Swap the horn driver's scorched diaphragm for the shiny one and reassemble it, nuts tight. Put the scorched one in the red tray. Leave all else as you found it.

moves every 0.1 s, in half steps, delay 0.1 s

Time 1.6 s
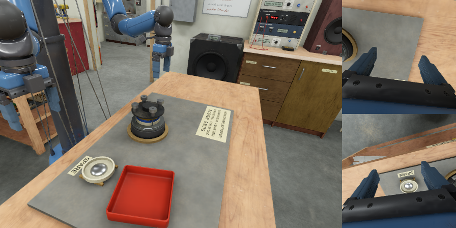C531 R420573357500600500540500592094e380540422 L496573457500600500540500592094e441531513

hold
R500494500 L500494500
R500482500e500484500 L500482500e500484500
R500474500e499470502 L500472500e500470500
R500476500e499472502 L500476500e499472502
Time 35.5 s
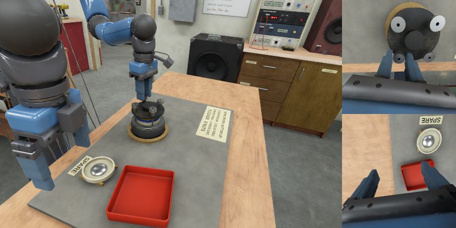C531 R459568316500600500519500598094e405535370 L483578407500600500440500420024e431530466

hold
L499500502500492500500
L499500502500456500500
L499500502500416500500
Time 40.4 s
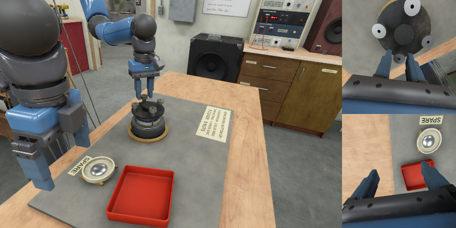C531 R459568315500600500518500598094e405535370 L483578407500600500410500457030e431530466

L497500501500592500500
L499500502500610500500
L500500500500612500500
L500500500500612500500
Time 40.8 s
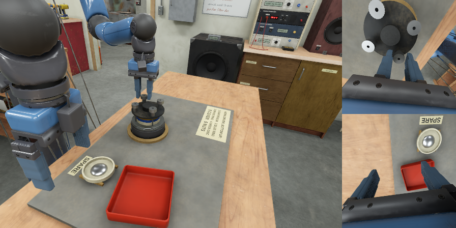C531 R459568316500600500518500598094e405535370 L483578407500600500406500533030e431530466

L500500500498614499500
L500498500498614499500
L499498502500612500500
L499500502500612500500
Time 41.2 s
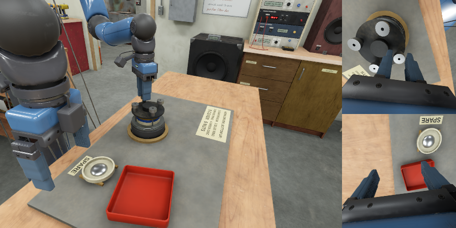C531 R459568316500600500519500598094e405535370 L483578407500600500464500593030e431530466

L500500500500614500500
L500500500500614500500
L500498500500614500500
L500498500500612500500
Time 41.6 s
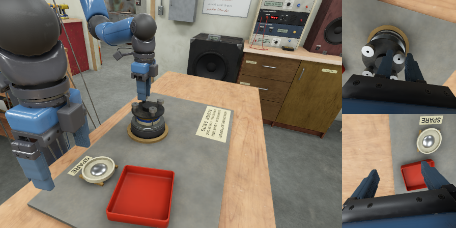C531 R459568316500600500518500598094e405535370 L483578407500600500549501587030e431530466

L500498500500612500500
L500500500500614500500
L500500500500614500500
L500500500498612499500
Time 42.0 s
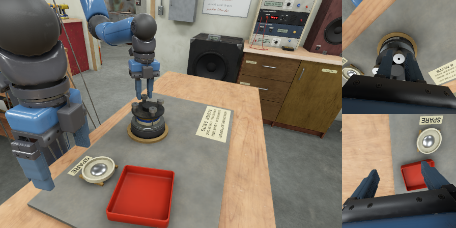C531 R459568316500600500518500598094e405535370 L483578407499600500600501508030e431530466

L499500502498604499470
L499500502501566498500
hold
hold
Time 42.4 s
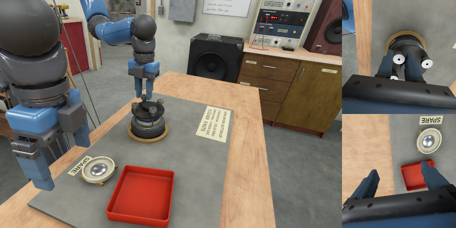C531 R459568316500600500519500598094e405535370 L483578407500600500595500468023e431530466

L498498499500500500500
hold
L500498500500492500500
L500498500500452500500
L500496500500408500500
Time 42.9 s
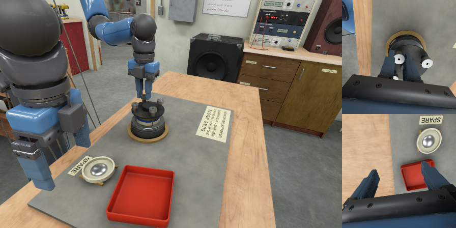C531 R459568316500600500518500598094e405535370 L483578407500600500597500476022e431530466

L500496500500390500500
L500496500500388500500
L500496500500386500500
L500496500500394500500
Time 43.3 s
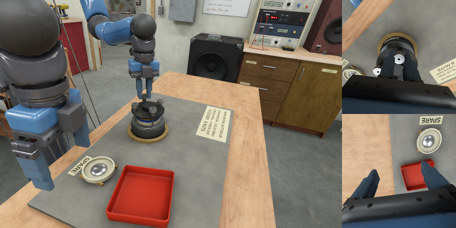C531 R459568315500600500519500598094e405535370 L483577407500600500583500556022e431530466

L500498500500436500500
L500500500500478500500
hold
hold
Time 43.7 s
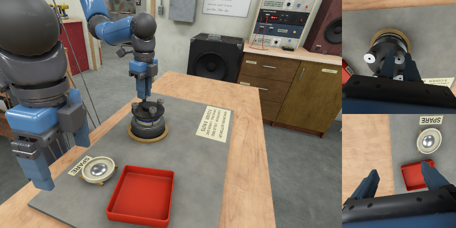C531 R459568316500600500519500598094e405535370 L483577407500600500555500584022e431530466

L499490502
L502480501
L515478506500502500500
L531480513500504500500
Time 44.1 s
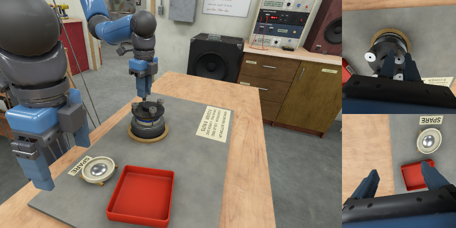C531 R459568316500600500519500598094e405535370 L484574407500600500555500584022e432530466

L557490526500506500500
L580498537500508500500
L593502542500508500500
L596506541500508500500
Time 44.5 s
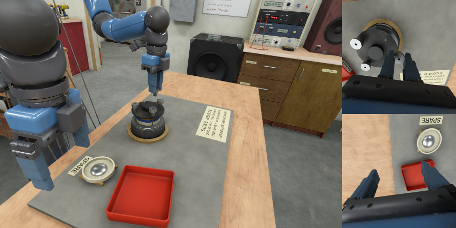C531 R459568315500600500519500598094e405535370 L498573413499600500559500581022e441526466

L585526537500508500500
L570550531499508497500
L544570520499508497500
L518580508501508498500
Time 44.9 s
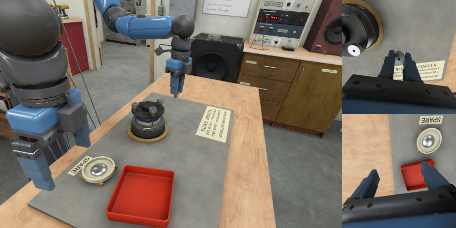C531 R459568316500600500518500598094e405535370 L516581421499600500564501577022e451520466

L506580501501508498500
L500570500498508499500
L498548499498506499500
L498528499
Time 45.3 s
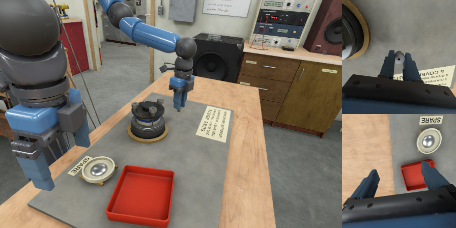C531 R459568315500600500519500598094e405535370 L517597422499600500568501573022e454517465

L498512499500502500500
L498504499500502500500
hold
hold
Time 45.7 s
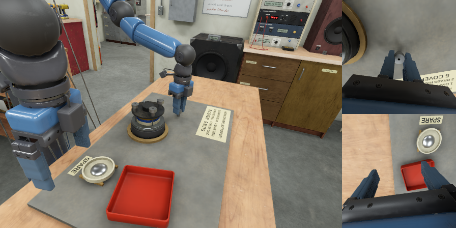C531 R459568316500600500518500598094e405535370 L517600422500600500569500572022e454516464

hold
L499504502
L499510502
L500512500
L500510500
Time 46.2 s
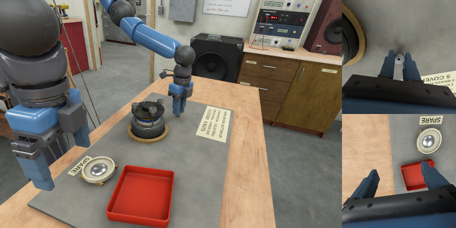C531 R459568316500600500519500598094e405535370 L517602422499600500569500572022e455515464

L500504500
L500502500
hold
hold
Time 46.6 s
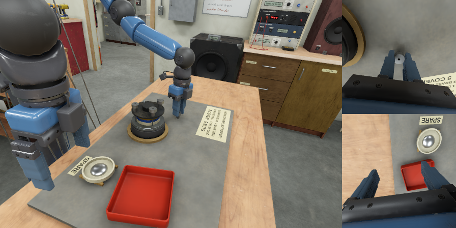C531 R459568316500600500518500598094e405535370 L517602422500600500569500572022e455515463

hold
L500500500500500500514
hold
hold
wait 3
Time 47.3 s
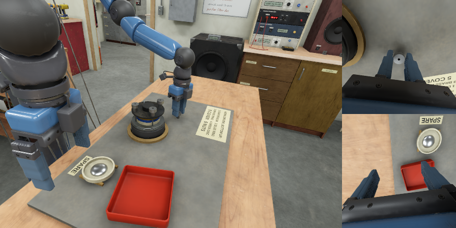C531 R459568316500600500519500598094e405535370 L517603422500600500569500572036e455515463

hold
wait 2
L500486500
L500472500500504500500
L497460501500528500500
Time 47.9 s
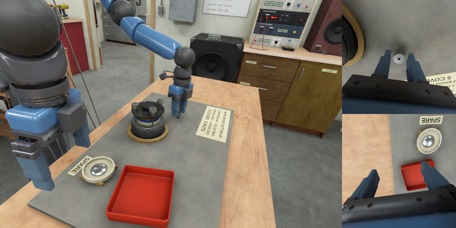C531 R459568315500600500519500598094e405535370 L517599422500600500570500571036e454517464

L497448501500556500500
L500442500500580500500
L498444499500598500500
L494444494500606500500
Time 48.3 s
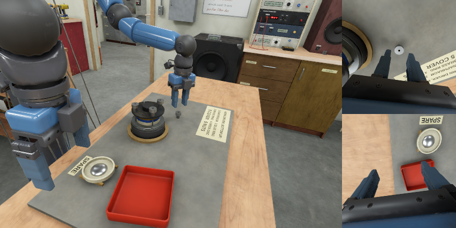C531 R459568316500600500519500598094e405535370 L517589422500600500595500531036e451520466

L488446489500608500500
L481452480500608500500
L474458473500608500500
L469468466500608500500
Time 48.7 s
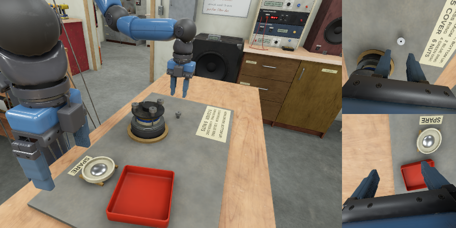C531 R459568316500600500519500598094e405535370 L514578418500600499587500450036e449521465

L465478461500606500500
L461486459500606500500
L461494459500606500500
L463498460500608500500
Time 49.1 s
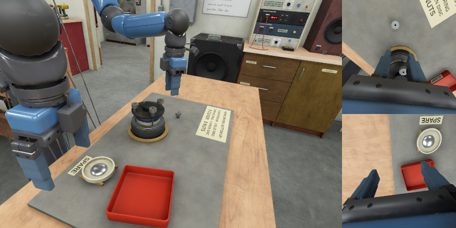C531 R459568316500600500519500598094e405535370 L506573410500600500522500403036e445521461

L465498461500604500500
L471500470500586500500
L481500480500562500500
L492500491500534500500
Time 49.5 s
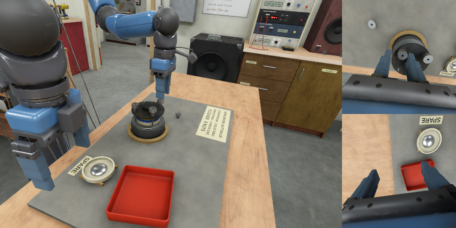C531 R459568315500600500518500598094e405535370 L499573402500600500453500412036e443521458

L498500499500512500500
hold
hold
L500510500
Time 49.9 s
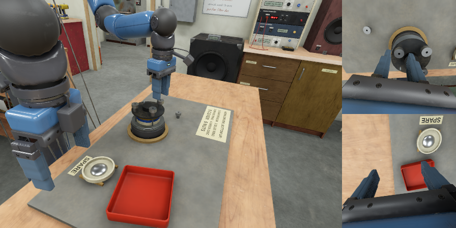C531 R459568316500600500518500598094e405535370 L498573401500600500444500417036e442521458

L500522500498500499500
L500526500
L500522500500500500464
L500512500
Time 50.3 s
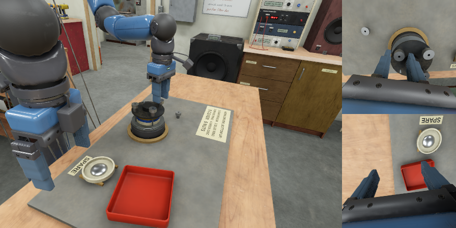C531 R459568315500600500519500598094e405535370 L498578401500600500444500417036e442521458

hold
hold
L499500502
L499500502
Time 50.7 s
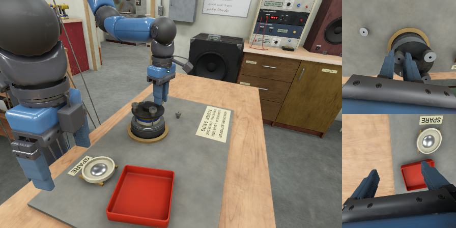C531 R459568315500600500519500598094e405535370 L498579401500600500444500417022e442521458

L499500502500492500500
L499500502500452500500
L499500502500408500500
L499500502500388500500
